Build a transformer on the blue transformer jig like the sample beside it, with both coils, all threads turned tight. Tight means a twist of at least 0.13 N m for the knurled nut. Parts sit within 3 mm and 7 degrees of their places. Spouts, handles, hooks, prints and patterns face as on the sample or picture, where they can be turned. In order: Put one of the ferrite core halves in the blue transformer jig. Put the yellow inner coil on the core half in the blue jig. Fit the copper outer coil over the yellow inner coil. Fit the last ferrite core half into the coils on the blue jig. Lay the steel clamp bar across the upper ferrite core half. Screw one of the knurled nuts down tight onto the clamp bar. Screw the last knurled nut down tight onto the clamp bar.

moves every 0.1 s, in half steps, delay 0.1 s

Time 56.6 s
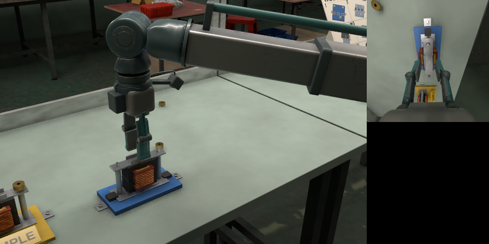C526 R478599425500600500559500419036e502546421

R505486617500476500500
R509500640500470500500
R509508651500464500500
R510514655500460500500
R510518655500456500500
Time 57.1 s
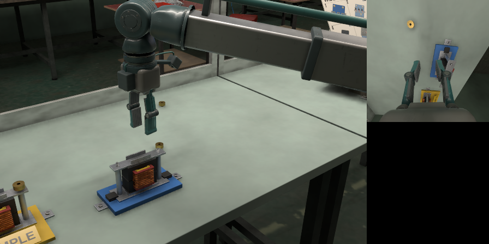C526 R479597448500600500572500431037e503543439

R510520655500454500500
R510520655500452500500
R509518654501450501500
R509518657501450501500
R509520657501450501500
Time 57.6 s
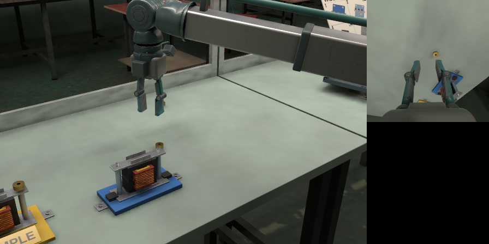C526 R481600478500600499590500456037e504546466

R509520657501452499500
R510520655501452499500
R509520654501454499500
R509522654500458500500
R510528653500462500500
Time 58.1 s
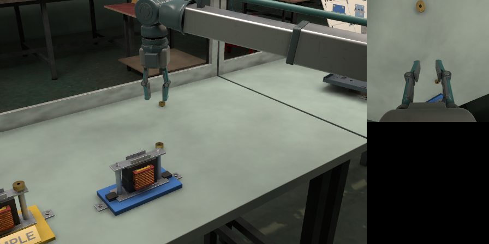C526 R483604508500600500599500487037e504550493

R509534643501466501500
R508542629501472501500
R505546595501480501500
R505544561500488500500
R502532530
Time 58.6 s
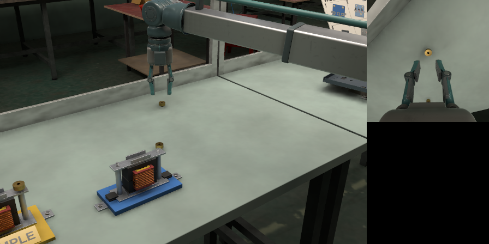C526 R484611533500600500600500507037e505555517

hold
hold
hold
hold
R500512500
R499524499
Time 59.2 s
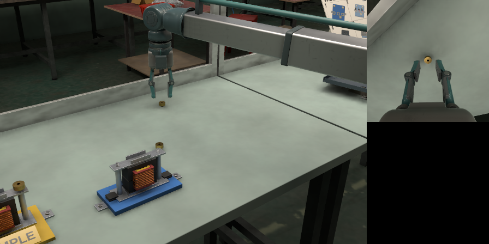C526 R484614535500600500600500508037e505559521

R499534499
R499536499
R500526500
R500516500
hold
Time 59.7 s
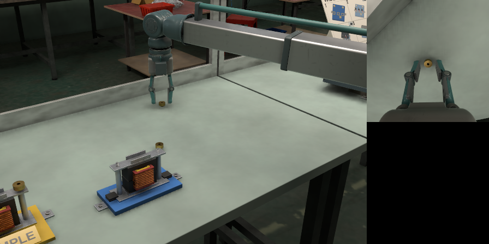C526 R484620535500600500600500508037e505564521

R500504500500500500463
hold
hold
hold
hold
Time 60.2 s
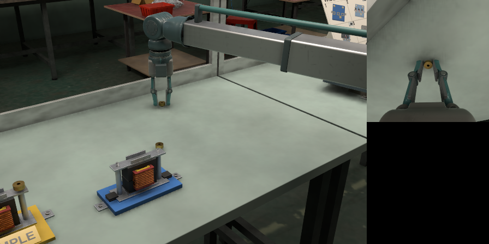C526 R484621535500600500600500508020e505565521

hold
hold
hold
R501484499500498500500
R500470492
R497454469500492500500
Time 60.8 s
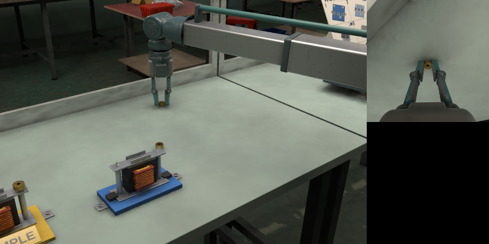C526 R484620535500600500600500508019e505564521

R492448439500488500500
R486448405500478500500
R483452380500472500500
R482458364500466500500
R482464356500462500500
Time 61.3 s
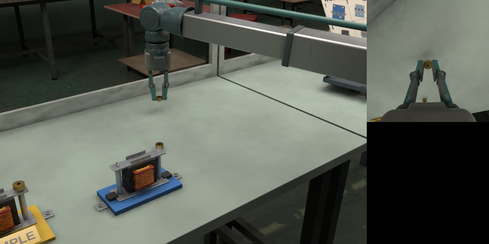C526 R483611523500600500598500518019e504556510

R481466353500458500500
R481468350500456500500
R480470352500454500500
R480472352500452500500
R480472352500450500500
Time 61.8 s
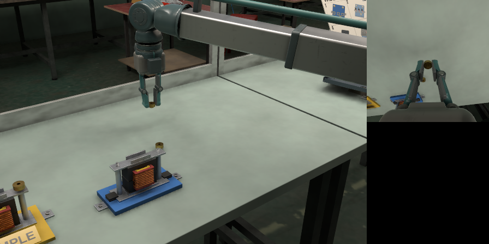C526 R479605495500600500590500544019e501550484

R480470352499448499500
R480470352499450499500
R480472352499450499500
R480472352499452501500
R481472350499452501500
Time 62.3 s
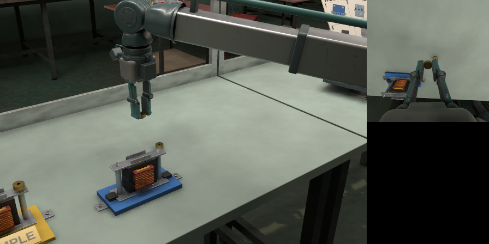C526 R475599467500600500571499571019e498546459

R481472350499454501500
R481472350500456500500
R480476352500460500500
R480482355499464499500
R483494366499470499500
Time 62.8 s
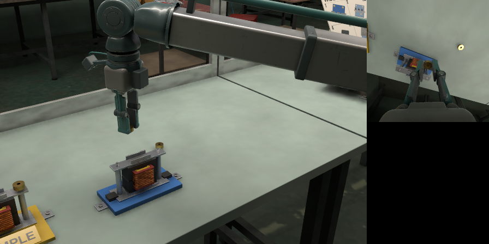C526 R471594438500600500546500589019e496541433

R485506384499476499500
R489520419500484500500
R492528453
R497526480499496501500
hold
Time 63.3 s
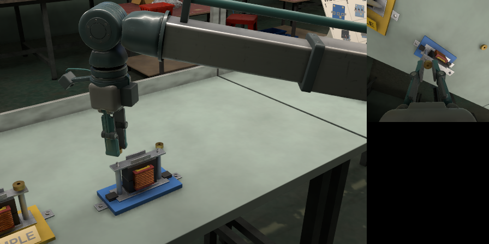C526 R469595418500600500532499595019e493542415

hold
hold
R500500500
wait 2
R500502500
R500506500
R500510500
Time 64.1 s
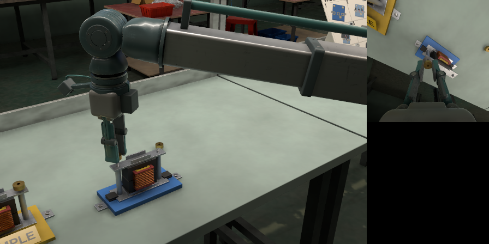C526 R469597417500600500531500595019e493544414

R500512500
R500512500
R500512500
R500512500
R500512500
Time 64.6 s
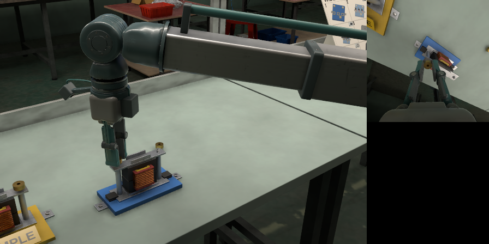C526 R469599417500600500531500595019e493546414

hold
R500500500
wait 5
R500500500500546500500
R500502500500592500500
R500502500500632500500
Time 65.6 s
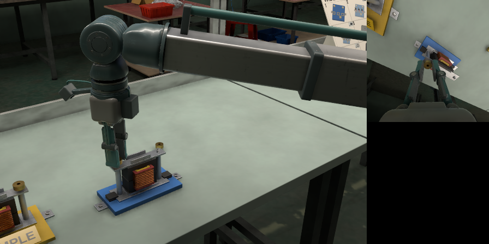C526 R469600417500600500534500594019e493546414

R500502500500648500500
R500502500500656500500
R500502500500658500500
R500502500500658500500
R500502500500658500500
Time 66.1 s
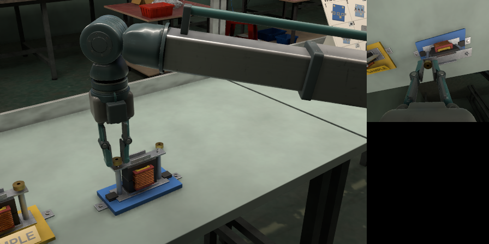C526 R469600417500600500596500529019e493546414

R500502500500658500500
R500502500500658500500
R500502500500658500500
R500502500500658500500
R500502500500658500500
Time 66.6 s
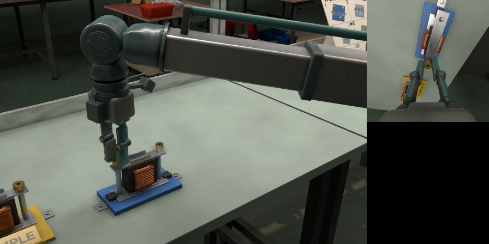C526 R469600417500600500573500432019e493546414

R500500500500658500500
R500500500500658500500
R500500500500660500500
R500500500500660500500
R500500500500658500500
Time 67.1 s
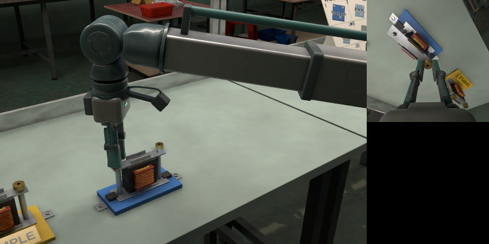C526 R469600417500600500478500402019e493546414

R500500500500658500500
R500500500500658500500
R500500500500658500500
R500500500500658500500
R500500500500658500500
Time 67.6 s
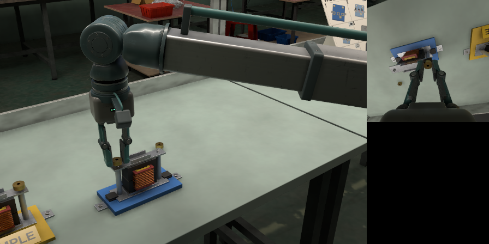C526 R469600417500600500405500470019e493546414

R500500500500658500500
R500500500500658500500
R500500500500658500500
R500500500500658500500
R500500500500652500510
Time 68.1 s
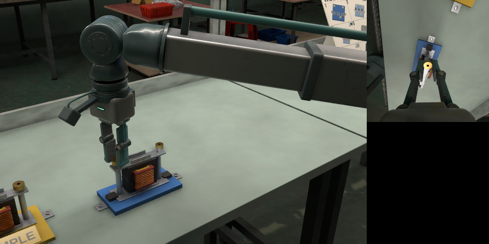C526 R469600417500600500426500567019e493546414

R500500500500614500508
hold
hold
R500500500500502500500
R500500500500456500500
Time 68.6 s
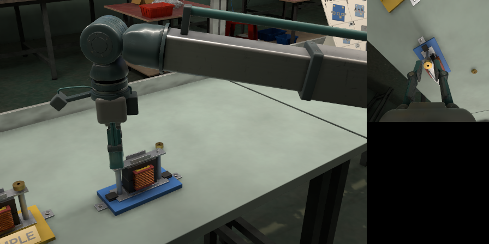C526 R469600417500600500486500599028e493546414

R500498500500410500500
R500498500500372500500
R500498500500352500500
R500498500500346500500
R500500500500342500500
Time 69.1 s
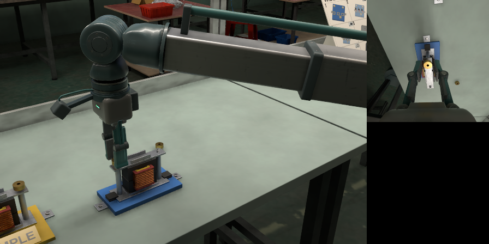C526 R469600417500600500438500578028e493546414

R500500500500342500500
R500500500500342500500
R500500500500342500500
R500500500500342500500
R500500500500342500500
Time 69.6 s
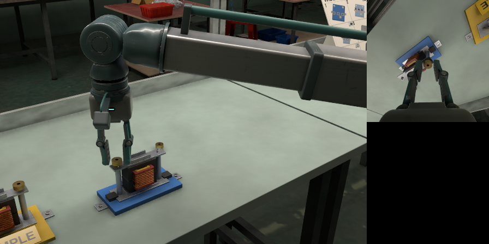C526 R469600417500600500401500486028e493546414

R499500501500342500500
R500500500500342500500
R500500500500340500500
R500500500500340500500
R500500500500342500500
